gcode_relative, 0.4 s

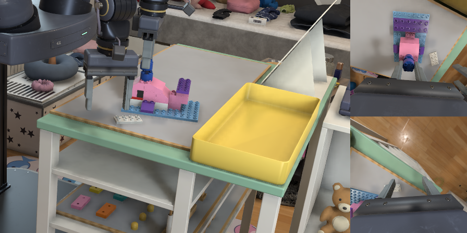R 473 -364 75, 0 0 -100, -76 -65 0, 74. L 472 -159 126, 0 -1 -100, 27 -96 0, 30. Base. Camera 1007 -1461 545, -30 88 -37, 92 36 12

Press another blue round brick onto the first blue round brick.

T2 G91 G1 X3.0 Y1.2 Z-5.9 A0.3 B0.0 C1.1 S0.0
